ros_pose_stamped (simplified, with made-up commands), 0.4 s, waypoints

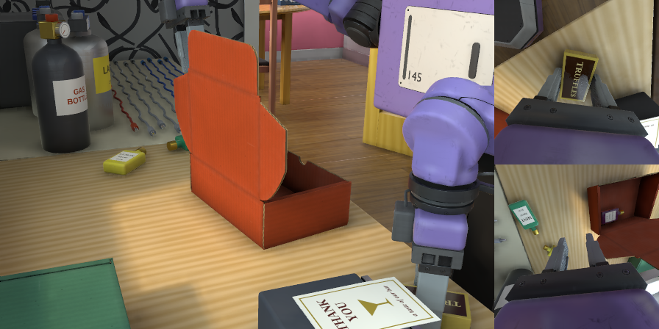R 472 -271 926, 0 31 -95, 0 95 31, 36. L 461 296 749, 0 0 -100, 73 68 0, 55. Base. Camera 910 651 1119, -48 -80 -36, -86 51 0
right_pose: {position: {x: 0.4719, y: -0.2706, z: 0.9260}, orientation: {x: 0.002, y: -0.988, z: -0.155, w: 0.000}}
right_gripper: {position: 0.0360}
left_pose: {position: {x: 0.4610, y: 0.2960, z: 0.7485}, orientation: {x: -0.398, y: -0.917, z: 0.000, w: 0.001}}
left_gripper: {position: 0.0554}
base: {forward: 0.0000, left: 0.0000, turn_left: 0.000}

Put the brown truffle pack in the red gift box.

right_pose: {position: {x: 0.4725, y: -0.2708, z: 0.9261}, orientation: {x: 0.002, y: -0.988, z: -0.155, w: 0.000}}
left_pose: {position: {x: 0.4609, y: 0.2958, z: 0.7477}, orientation: {x: -0.402, y: -0.915, z: 0.000, w: 0.000}}
left_gripper: {position: 0.0516}
